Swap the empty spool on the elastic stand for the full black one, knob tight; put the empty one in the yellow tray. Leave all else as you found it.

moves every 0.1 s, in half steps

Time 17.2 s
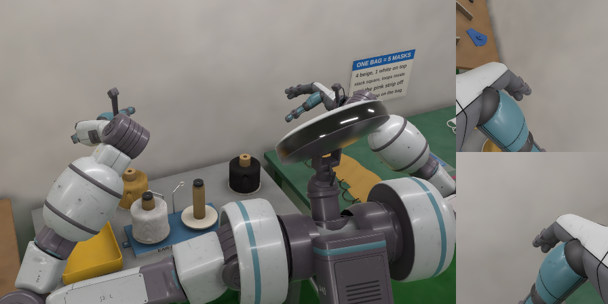C533 R556702634413547515510487599119t521486652i530630654m506630655e683753563 L421671556507527596594466503119t521513652i530370654m506370654e396725436

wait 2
Li501500500m501500500
Li503500500m502500500
Lm503500500
Li503499500
hold
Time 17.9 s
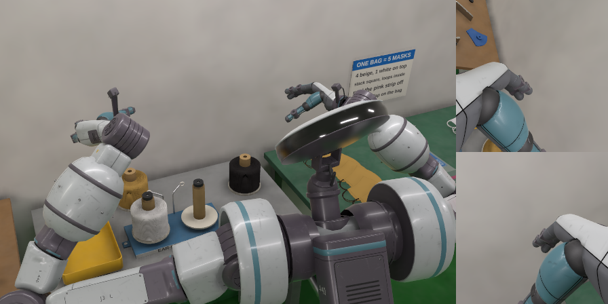C533 R556702634413547515510487599119t521486652i530630654m506630655e683753563 L421671556507527596594466503119t521514652i534370653m509370654e396725436

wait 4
Ri501500500m501500500
Ri503500500m502500500
Rm503500500
Ri503501500
hold
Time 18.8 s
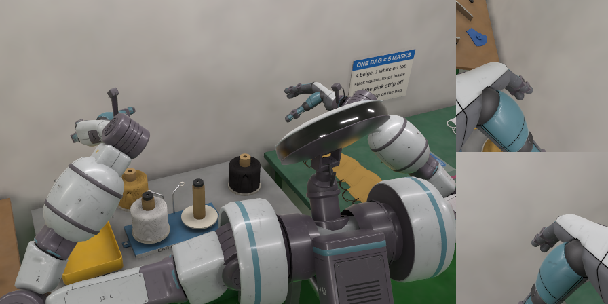C533 R556702634413547515510487599119t521486652i533630654m509630655e683753563 L421671556507527596594466503119t521514652i534370654m509370654e396725436

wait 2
Ri500497501 Li500501500
R496496498498494494500t500503501i500494501m500496500 L494498502503502508500t500497501i500504501m500504500
R490492499495490490500t500507501i500491501m500493500 L490496505503504514500t500493501i500507501m500507500
R488488499493486488500t500510501i500490500m500490500 L486496507505506518500t500490501i500509501m500510500
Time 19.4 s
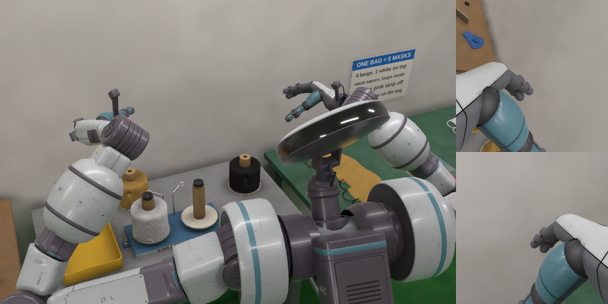C533 R555701633414550511506489599116t521489653i534624655m509627654e683751565 L421670556507527596596470502117t521511653i534374654m509373654e396727436

R488488497493486488500t500511501i500490500m500489500 L486494507506508520500t500489500i500510500m500511500
R490488497493486486500t500510500i500490500m500489500 L483494507506510526500t500490500i500510500m500511500
R490488497493486486500t500511500i500489500m500489500 L479494510506510532500t500489500i500510500m500511500
R486486497493484485500t500511500i500489500m500489500 L477494508505512536500t500489500i500511500m500511500
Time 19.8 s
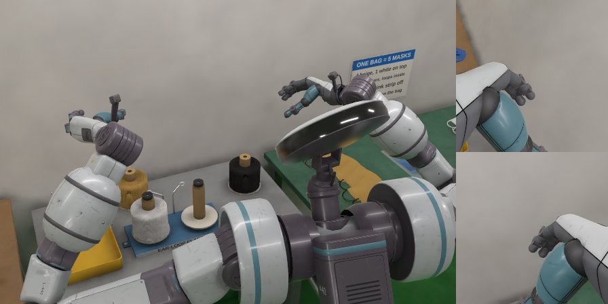C533 R553699632418558500496493600089t522503653i534611655m509613654e681744570 L417669558509525596599488494090t522498653i534387655m509387654e399735435

R482486495493482483500t500511500i500489500m500489500 L480494506503514538500t500494500i500510500m500505500
R477482494490478479500t500511500i500489500m500489500 L486494501501514538500t500495500i500504500m500505500
R475478492490474477500t500510500i500489500m500489500 L492496499499514536500t499500500i500499500m500501500
R471476490490474473500t500509500i500490500m500488500 L494498498497514536500t500488500i500504500m500506499
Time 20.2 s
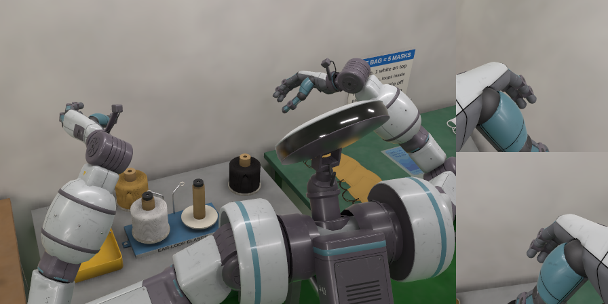C533 R549696630428568484480501598062t521516653i534597655m509600655e674736578 L414668558511528595598514484076t521490653i534395655m509394654e402744433

R469478488492474473500t500509500i500495500m500495500 L494502496495514537500t500499500i500501500m500501500
R467478486492474471500t500507500i500497500m500495500 L494504496491514535500t500496500i500502500m500503500
R467478486494476470500t500503500m500497500 L494504496489514535500t500503500m500500501
R463476483496476470500t500499500m500499500 L494506496486514533500t500501500
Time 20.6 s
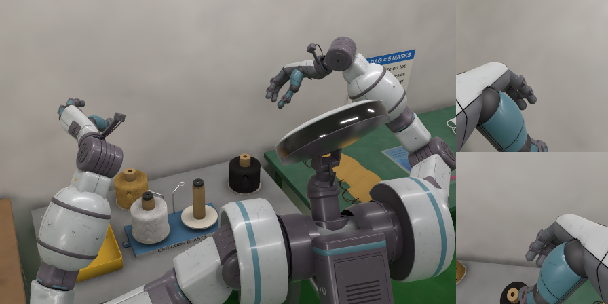C533 R543692627447579469464513592047t521524653i534591655m509592655e662724588 L413669558512538592589537473069t521486653i534397655m509397654e405748430

R460478481496476468500t500507499i500495499m500496499 L492510497484514533500
R458480479498476468500t500501500i500499500m500499500 L492512497482514531500
R454480477500478468500t500507499i500497499m500497499e430426531 L494514494482516531500
R452480472504478468500t500498500i500502500m500501500e438414525 L497516492480516530500
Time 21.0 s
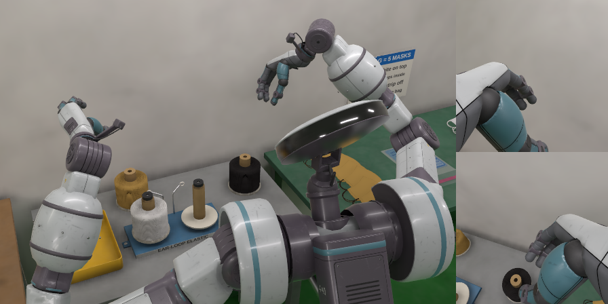C533 R536689622472587460453524585042t521527653i534588654m509589654e647710595 L412672557511552585575551459070t521487653i534397655m509397655e405747427

R449480468505480465500e445400518 L497516492480516530500
R445484464510482467500e449392512 L499518492480516530500
R441488460514484467500e452384504 L501520492480518528500
R436492453518486469500e454376496 L501522492478518528500
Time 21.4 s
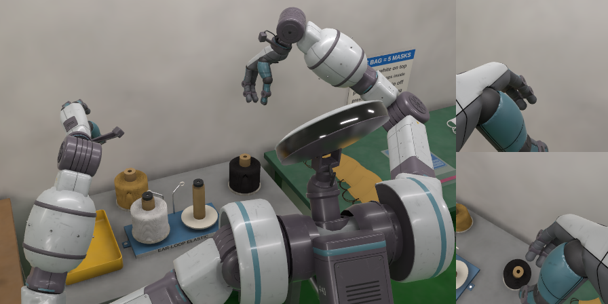C533 R526686615499593463448531580044t521526653i534590654m509590654e636689598 L412676555508565575558558443070t521487653i534397655m509397655e405745424

R434494447522488472500e451374488 L501524490478520528500
R429506437528492476500e450382482 L505528490478520528500
R425514432533496479500e438404483 L505526490478520526500
R422526426535500487500e431434487 L505528490478520526500
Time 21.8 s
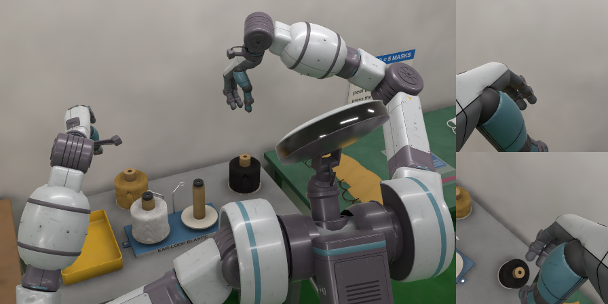C533 R513687603518597481449525582044t521526653i534590654m509590654e625665595 L412682553503577563538557427070t521487653i534397655m509397655e404741422

R422538424534504493500 L505530490478522524500
R426548423530506502500 L507530489478524524500
R430556423525508508500 L507530489480524524500
R436562427517508515500 L509532487480524524500
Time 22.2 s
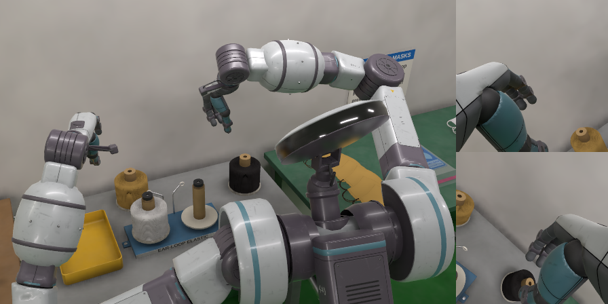C533 R497696589519598502453508588044t521526653i534590654m509590654e610660594 L413688550498586551516550415070t521487653i534397655m509397655e403738422

R443566430509508519500e448520504 L509534487480526524500
R453564441500508520500e464528507 L509534487480526522500
R462556453494506521500 L511534489480526522500
R473544466491504517500 L511534487480528522500
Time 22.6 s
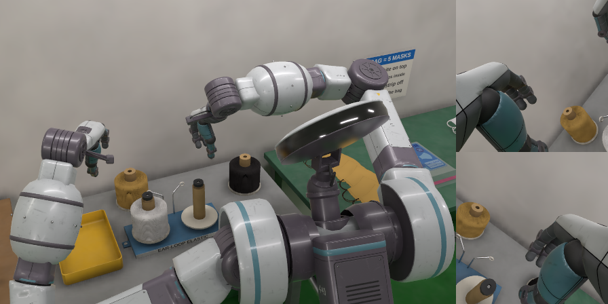C533 R487709576506600504457499590044t521526653i534590654m509590654e601665595 L415696547492592539492538408070t521487653i534397655m509397655e402736421

R480534473493502513500 L511532487482528521500
R489520485495500508500 L511534487482528521500
L511534485481528519500
L511530487483526517500
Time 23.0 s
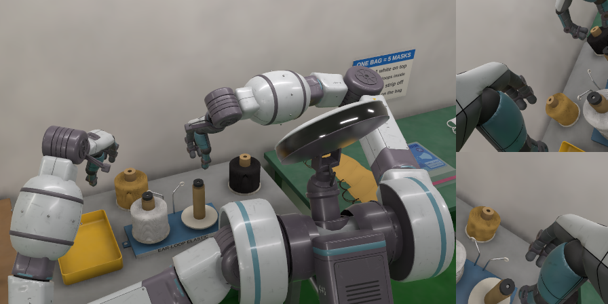C533 R484713572500600500458500591044t521526653i534590654m509590654e600670596 L417703543484594529469523408070t521487653i534397655m509397655e401733421

L509524489487522513500
L507520491489518511500
L506518494491514511500
L506518494491514511500
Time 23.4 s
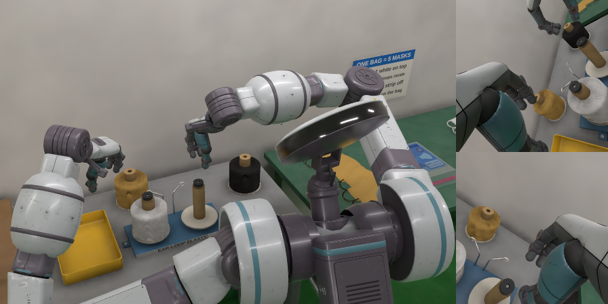C533 R484713572500600500458500591044t521526653i534590654m509590654e600670596 L418707541479595524455512412070t521487653i534397655m509397655e401731422

L506518494493514509500
L504510496494510504500
L502504498
L500500500
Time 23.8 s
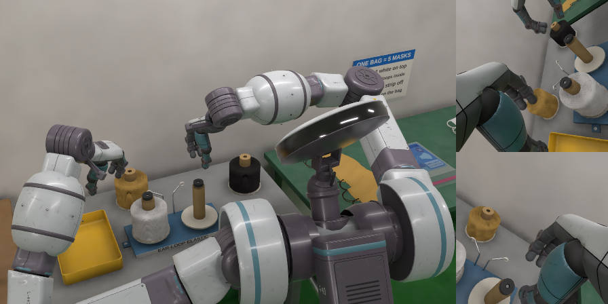C533 R484713572500600500458500591044t521526653i534590654m509590654e600670596 L419710540477595521448507415070t521487653i534397655m509397655e400731422

hold
hold
R498506498
R498516494
R493532488
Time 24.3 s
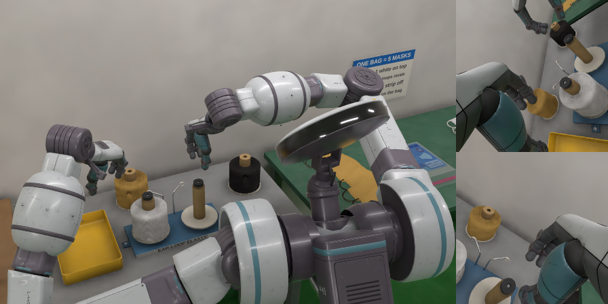C533 R484715572500600500458500591044t521526653i534590654m509590654e600671596 L419710540477595521449507414070t521487653i534397655m509397655e400730422

R491544487
R491552487e486520503
R493550488
R495544490
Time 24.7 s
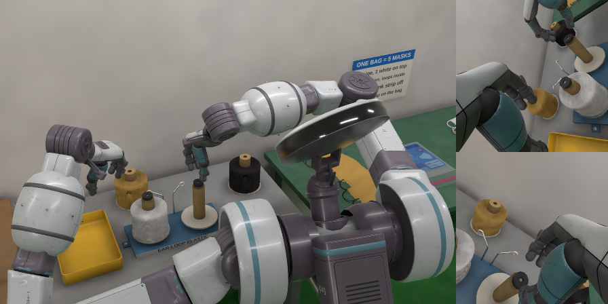C533 R482724569500600500458500591044t521526653i534590654m509590654e597675597 L419710540477595521449507414070t521487653i534397655m509397655e400731422

R498540494
R498532498
R500522500
hold
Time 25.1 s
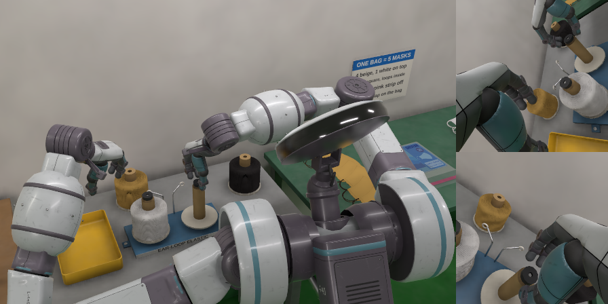C533 R481731569500600500458500591044t521526653i534590654m509590654e596679597 L419710540477595521449507414070t521487653i534397655m509397655e400731422

R500504500
R500500500
hold
Rt500502500i500499500m500499500
Rt500505500i500496500m500496500
hold
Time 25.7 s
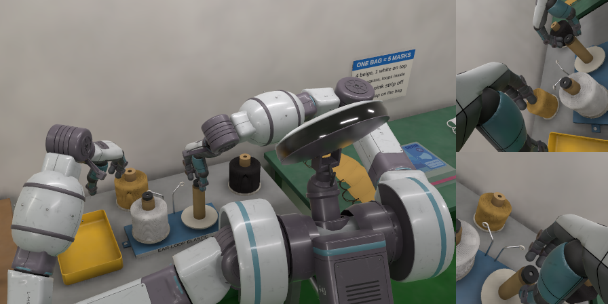C533 R482731569500600500458500591042t522527653i534589654m509589654e596679597 L419710540477595521449507414070t521487653i534397655m509397655e400731422

Rt500504500i500496500m500496500
Rt500503500i500496500m500496500
Rt500503500i500496500m500496500
Rt500503500i500496500m500496500
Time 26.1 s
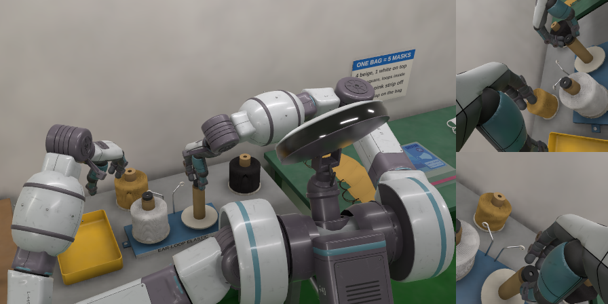C533 R482731569500600500458500591032t522532653i534583654m509584654e596679597 L419710540477595521449507414070t521487653i534397655m509397655e400731422

Rt500503500i500496500m501496500
Rt500504500i500496500m501496500
Ri500496500m500496500
Rt500499500i500501500m500501500
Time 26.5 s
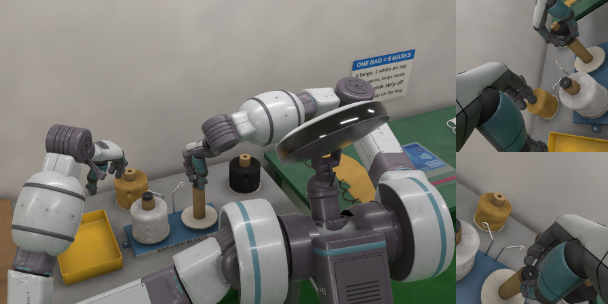C533 R482731569500600500458500591026t522534653i534580655m509580654e596679597 L419710540477595521449507414070t521487653i534397655m509397655e400731422

Rt501512497i499495499m499495498
Rt502526491i498489496m499489495
Rt504536486i498483494m499483493
R500500500500498500500
R500500500500480500500t503534487i498483494
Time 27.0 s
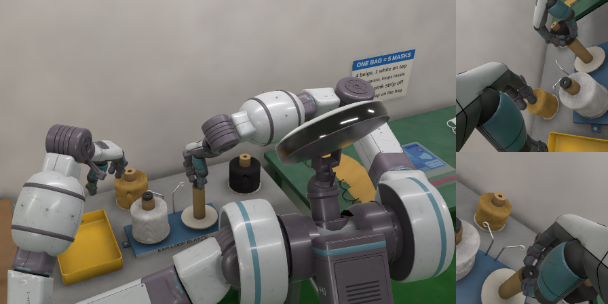C533 R482731568500600500456500590021t522537652i534578654m509579654e596679597 L419710540477595521449507414070t521487653i534397655m509397655e400731422

R498500500500456500500e545506507
R498500500500428500500
R500500500500408500500
R498500498500402502500e581532508
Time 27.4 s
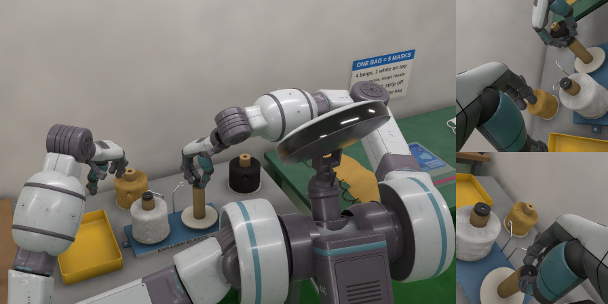C533 R482731569501600501418501557018t528539652i535579654m508576653e608683599 L419710541477595521449507415070t521487653i534397655m509397655e400731422

R496500498498406502500t496532488i496482494e562522503
R496500496498410502500
R496500496498414502500
R496500496498416502500
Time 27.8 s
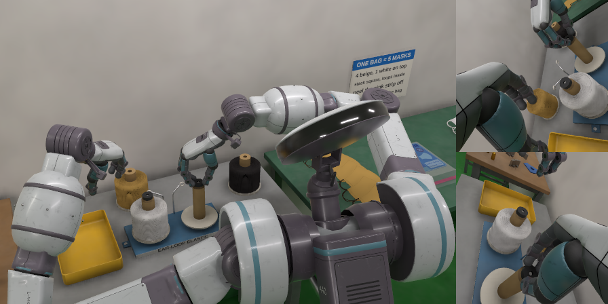C533 R482731569500600501400500498019t524538653i534578654m508577654e617689600 L419710540477595521449507414070t521487653i534397655m509397655e400731422

R496500498498418500500
R496502498498416500500
R496502498498414498500e448550500
R496502498498408498500t499533487
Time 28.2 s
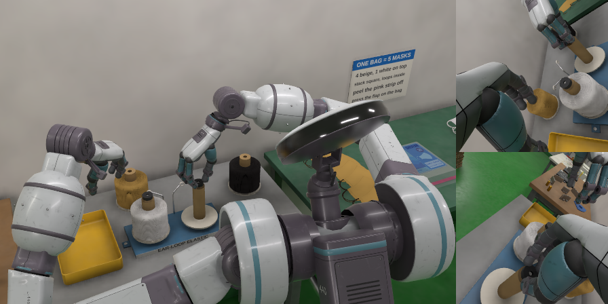C533 R482731569500600501418501443019t523538653i534578654m508577654e611700600 L419710540477595521449507414070t521487653i534397655m509397655e400730422

R496502496498408498500e421522496
R498502496498436500500e444502496
R498500496500472498500
R498500496500494498500
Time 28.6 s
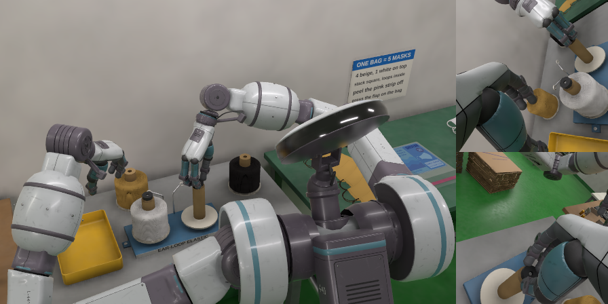C533 R482731569500600501444500417019t523538653i534578654m508577654e601702600 L419710541477595521449507414070t521487653i534397655m509397655e400730422

hold
Rt498526490i498487495m500489495
R494504498t499510497i499495498m500496498
R488506501t500499500i500501500m500501500
R478506500500502500500
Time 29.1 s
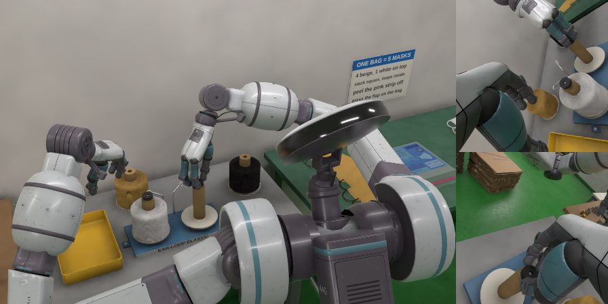C533 R481731569500600500445500417021t524536653i535579654m508576653e600702600 L419710540477595521449507414070t521487653i534397655m509397655e400730422

R468506498500504500500t499500500i499501500m500502500
R463504493500506498500m500502500
R465502485500508498500t499503499i500503500m500503500
R468500470500508500500t499499499i500507501m500507501e474490496
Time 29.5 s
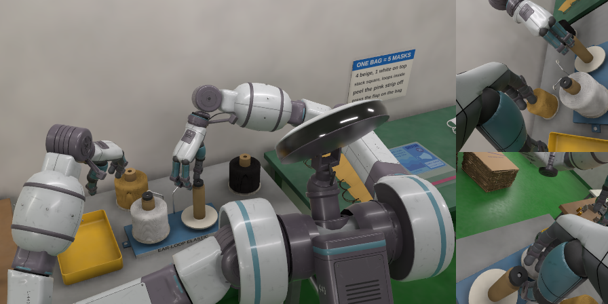C533 R475732569500600500442500419029t522531654i534580654m508579653e595702599 L419710541477595521449507414070t521487653i534397655m509397655e400730422

R473500456500510500500t500495499i500510501m501510501e482488497
R488498449500512500500t501495499m501509500e498490500
R508500449500514500500t502497500m501506501e516494503
R531500466500514500500m500503500e537494505
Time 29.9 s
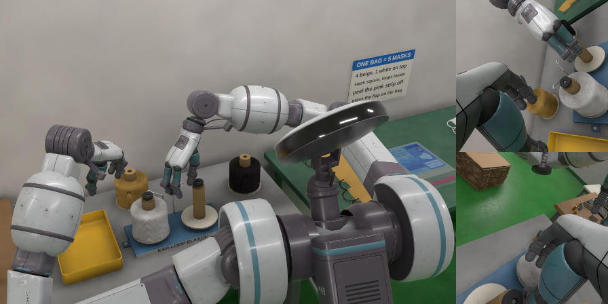C533 R471732560500600501436500423042t517527652i534590655m509589654e593700599 L419710540477595521449507414070t521487653i534397655m509397655e400730422

R549500484498514500500t505497501e555498508
R549500514498514500500t506494501
R539502537498514498500t504491501
R514502553500514498500t500489502
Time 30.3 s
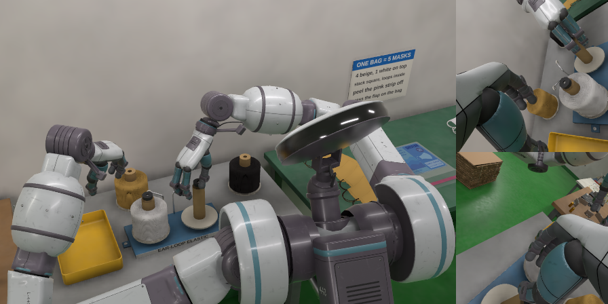C533 R480731560499600500430500429040t527530652i534590655m509590654e604699600 L419709540477595522449507415070t521487653i534397655m509397655e400731422

R490504555500512498500t496490501
R465502539500512498500t494494501
R451502520500512498500t494499500e466488497
R451500492500512500500t496501500e466482497
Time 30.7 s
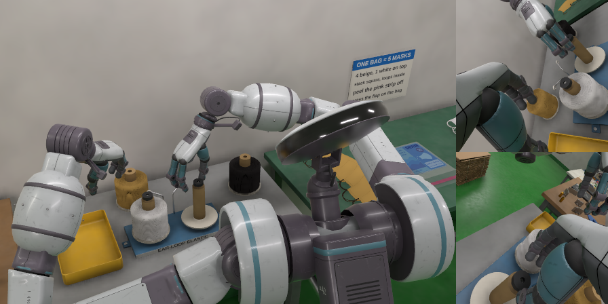C533 R475732569500600500424500435053t523517654i534590655m509590654e601699600 L419710541477595521449507414070t521487653i534397655m509397655e400730422

R462498471500512500500t497505500
R485500455500512500500t499506500
R506498451500514500500t503508500
R531500462500514500500t507508500
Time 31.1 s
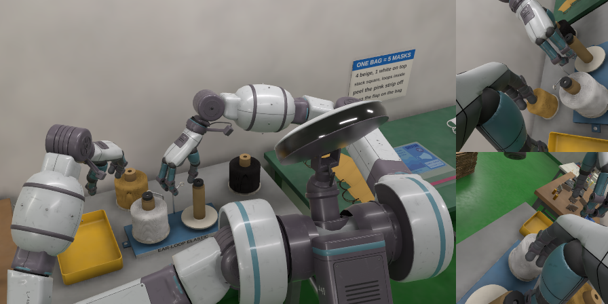C533 R470731562500600500419500441046t511525653i534590655m509590654e598696599 L419710541477595521449507414070t521487653i534397655m509397655e400731422

R549500480500514500500t512503501
R553500510500514500500t511497501e558492504
R543502535498514500500t507492501e552494502
R518504551498514498500t502490501
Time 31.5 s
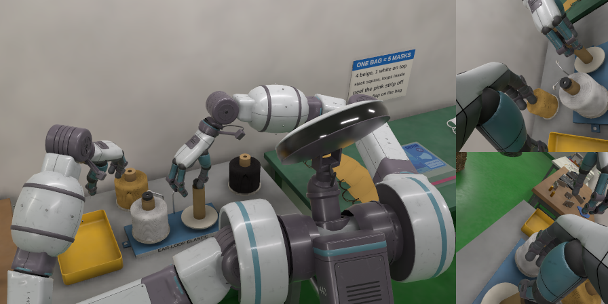C533 R478731562499600501414500449037t528533652i534590655m509590654e608694600 L419709540477595522449507415070t521487653i534397655m509397655e400730422

R492506555500514498500t497490501
R467502543500512498500t493492501
R452502524500512500500t491498500
R450500496500512500500t491503499
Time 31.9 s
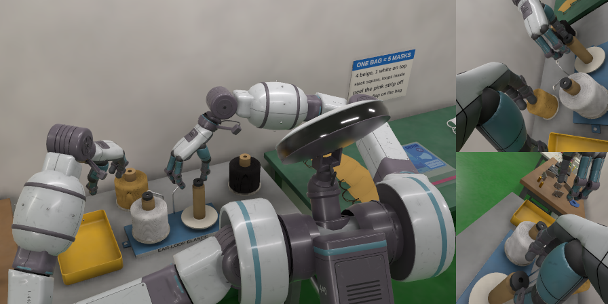C533 R474731570500600500410500456054t524516654i534590655m509590654e606694600 L419710541477595521449507414070t521487653i534397655m509397655e400730422

R458500473500512500500t494508499e466478497
R481498455500512500500t498510499
R506500451500514500500t503510500
R531500462500514500500t507507500
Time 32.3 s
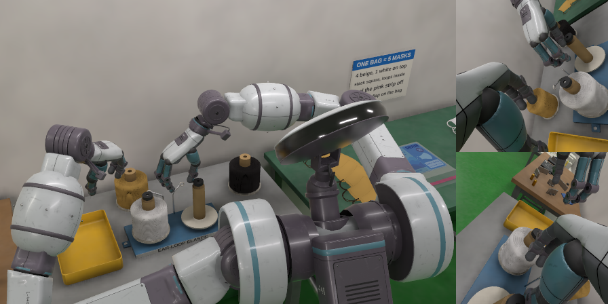C533 R469731564500600500407500463042t513528652i534590655m509590654e602690600 L419710540477595521449507414070t521487653i534397655m509397655e400731422

R549502480500514500500t509500501
R551502508500514500500t508495501
R543502533500514500500t504491502
R520502551500514498500t500489502e530494500
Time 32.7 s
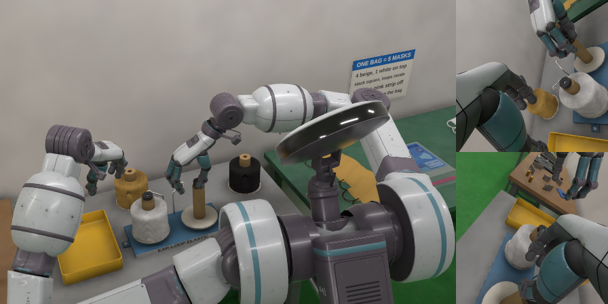C533 R477731563500600501404500472037t528533652i534590655m509590654e611689600 L419710540477595521449507415070t521487653i534397655m509397655e400731422

R496502558500514498500t495489502e508494499
R470502548500512500500t490492501e484494499
R452504528498512500500t489500500e464494499
R450502498500512500500t493504499
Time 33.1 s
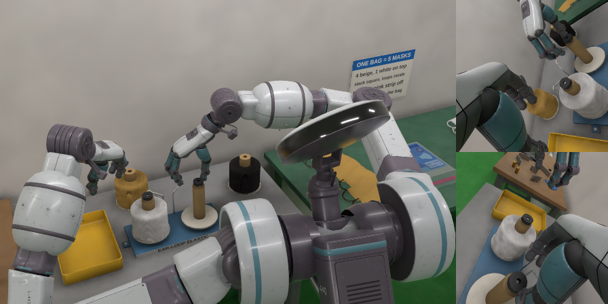C533 R474731573500600500402500480053t521517654i534590655m509590654e610688600 L419710541477595521449507414070t521487653i534397655m509397655e400730422

R458500473500512500500t496507499
R481498455500512500500t501508499
R504498452500514500500t503507499
R531500462500514500500t508504500
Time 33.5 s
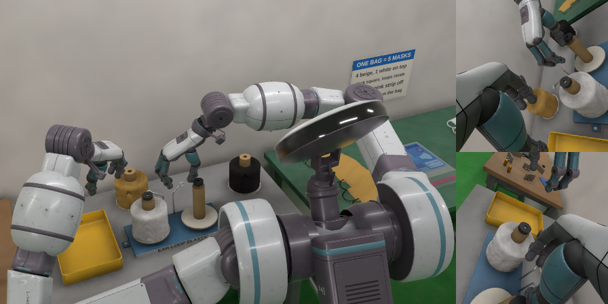C533 R468731566500600500401500488040t513530652i534590655m509590654e604685599 L419710541477595521449507414070t521487653i534397655m509397655e400730422

R548500478500514500500t509497501e540480499
R553502508500514500500t507493502
R545502533500514500500t503488502
R522502552500514498500t498488502
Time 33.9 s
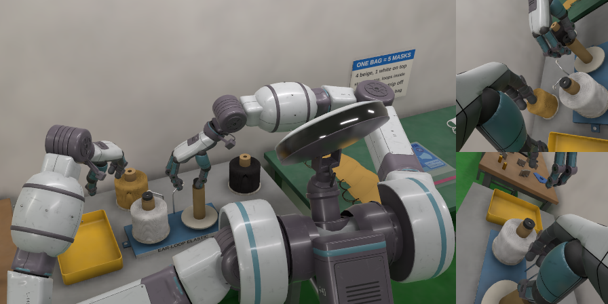C533 R477730565499600500400499497039t530532652i534590655m509590654e613683599 L419710540477595522449507415070t521487653i534397655m509397655e400731422

R498502558500512498500t493489501
R472502548500512500500t491496500
R456502527500512500500t491502500e466492499
R452502498500512500500t494506500e452482496
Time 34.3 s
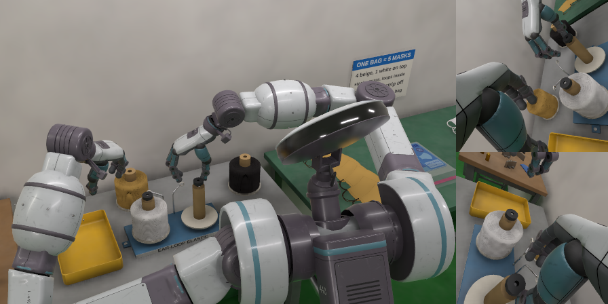C533 R474731575500600500400500506053t520517654i534590655m509590654e611683599 L419710541477595521449507414070t521487653i534397655m509397655e400730422

R458500475500512500500t498507500
R481500459500514500500t503507500
R506500451500514500500t505503500
R531502462500514500500t506499500
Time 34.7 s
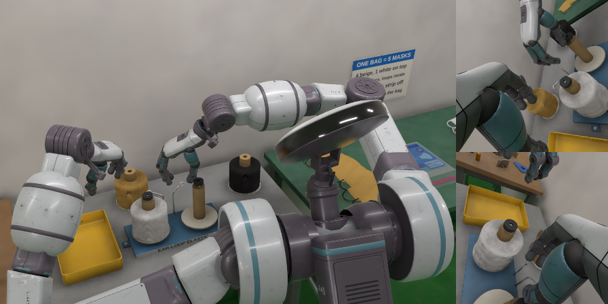C533 R468730568500600500401500513038t517532653i534590655m509590654e605679598 L419710540477595521449507414070t521487653i534397655m509397655e400730422

R548502478500514500500t505494501
R563504505500514500500t501492501e556490500
R564504525500512500500t498493501e566490499
R546504527t497495500e548496498
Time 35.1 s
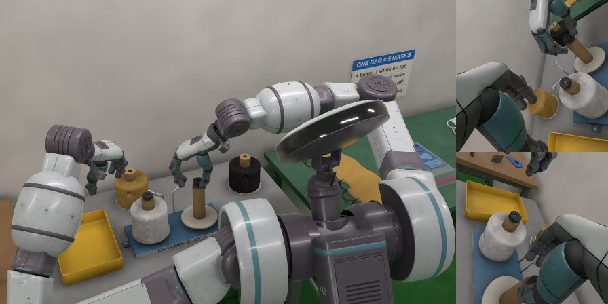C533 R479731568499600501403499522045t523526653i534590655m509590654e615677598 L419710540477595521449507415070t521487653i534397655m509397655e401730422

R519504513500504498500t498499500e520502500
R502502500t499501500
R498500498
hold
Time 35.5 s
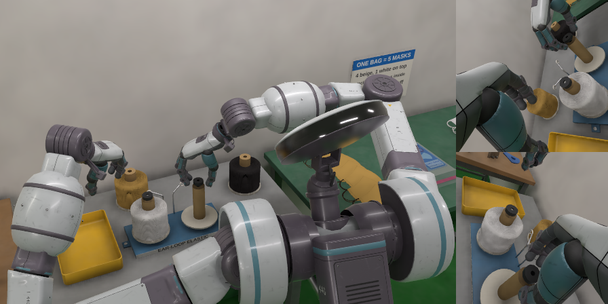C533 R481731569500600500403500524045t522525654i534590655m509590654e617678598 L419710540477595521449507414070t521487653i534397655m509397655e400731422

hold
R502500502
hold
hold
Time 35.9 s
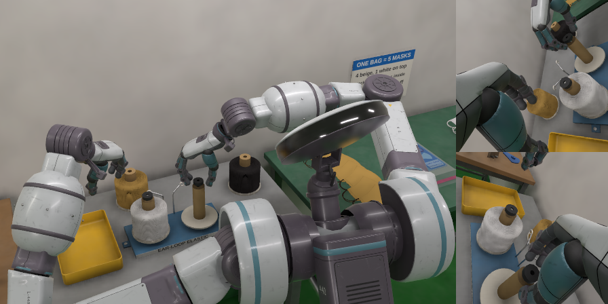C533 R482731569500600500403500524045t522525654i534590655m509590654e617677598 L419710540477595521449507414070t521487653i534397655m509397655e400730422

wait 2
Rt500504500i500495500m501497501
Rt500506500i500494500m501496501
Ri500493500m500495500
Rt500505500i500493500m500494500
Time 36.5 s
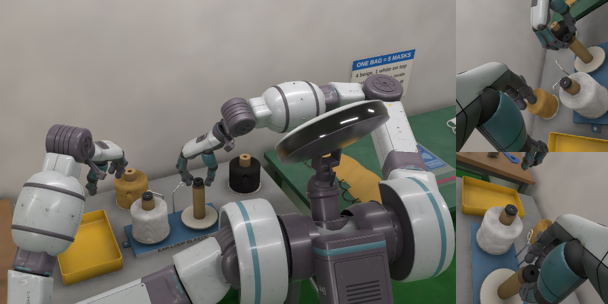C533 R482731569500600500403500524036t522530654i534584655m509587655e617677598 L419710540477595521449507414070t521487653i534397655m509397655e400730422

Rt500505500i500493500m500494500
Rt500505500i500493500m500494500
Rt500505500i500493500m500494500
Rt500500499i500498499m500494499
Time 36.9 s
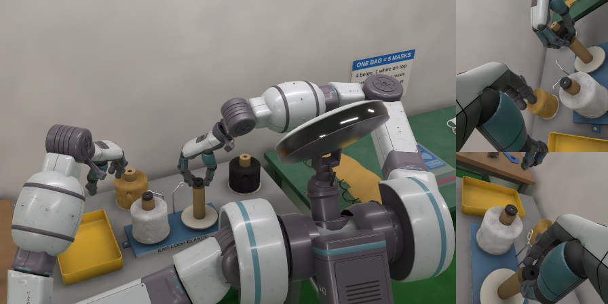C533 R482731569500600500403500524025t522534654i534578656m509580655e617677598 L419710540477595521449507414070t521487653i534397655m509397655e400730422

Rt500503499i499496499m500498499
Rt500510498i499494498m500497498
Rt501515497i499492498m499495498
R502500500t501514497
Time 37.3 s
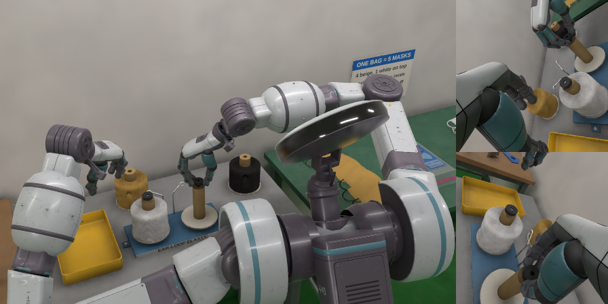C533 R482731569500600500403500524023t521535653i534576655m509579655e617677598 L419710540477595521449507414070t521487653i534397655m509397655e400730422

R502500502500490500500
R500500502500472500500i498492498m500494498
R500498502498452500500t502513497
R500498502498436500500t502515496i498491497m500493497
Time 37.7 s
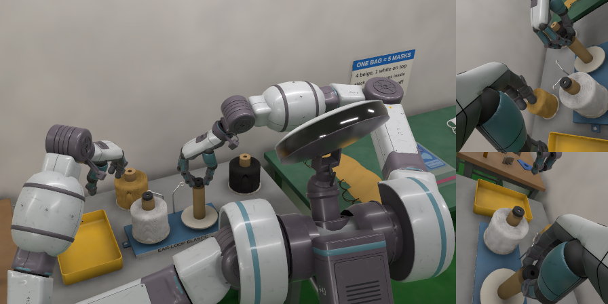C533 R482731569500600500400500506022t521536653i534576655m509579655e618681599 L419710540477595521449507414070t521487653i534397655m509397655e400730422

R500498502500426500500t502516496i498490497m500492497
R500498502500418500500t502517496e472556506
R500496502500414500500
R500496502498410500500
